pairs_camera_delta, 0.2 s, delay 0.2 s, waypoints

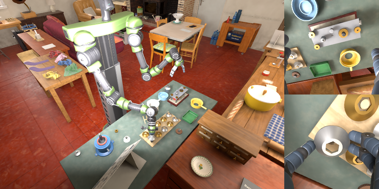R 77 343 1189, 3 75 66, 4 -66 75, 51, tips 0 -34 146, 12 35 147, -12 33 147. L 350 -211 1449, 3 75 66, 91 -29 29, 126, tips 0 75 145, 12 -74 147, -12 -74 147. Base. Camera 1875, -3 -75 -66

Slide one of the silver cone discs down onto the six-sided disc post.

R: position x=-69 y=-55 z=-61 rotation rx=+0.4 ry=+3.5 rz=+3.4 grip=-14 thumb thumb_x=+0 thumb_y=+4 thumb_z=-1 index index_x=+0 index_y=-5 index_z=+0 middle middle_x=+0 middle_y=-2 middle_z=+0 | L: position x=+0 y=+0 z=+0 rotation rx=+0.0 ry=+0.0 rz=-0.1 | base forward=+0 left=+0 turn_left=+0.0
